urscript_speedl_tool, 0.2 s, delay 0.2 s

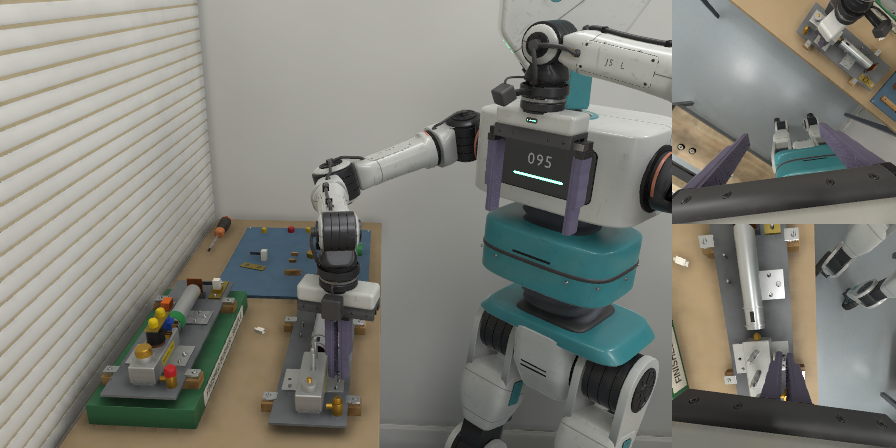R 2 621 879, 0 100 0, 96 0 -29, 8. L 303 340 891, 0 100 0, -65 0 76, 128. Base. Camera 664, 0 37 93, 100 0 0

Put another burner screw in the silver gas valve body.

speedl(in_tool([0.002, 0.001, 0.020, 0.00, 0.00, 0.00]), a=5) # right
rq_move(255) # right
speedl(in_tool([0.000, 0.000, 0.000, 0.00, 0.00, 0.00]), a=5) # left
rq_move(0) # left
set_base([0.000, 0.000, 0.00])
